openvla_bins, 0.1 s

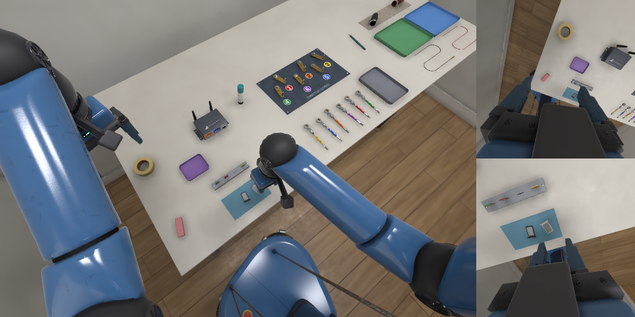R 86 76 631, 3 41 91, 87 -45 18, 39. L -254 -10 437, 1 41 91, 64 -70 31, 94. Base. Camera 1491, -1 -41 -91

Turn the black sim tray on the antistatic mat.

116 139 131 129 129 129 105 128 128 128 128 128 128 255 128 128 128
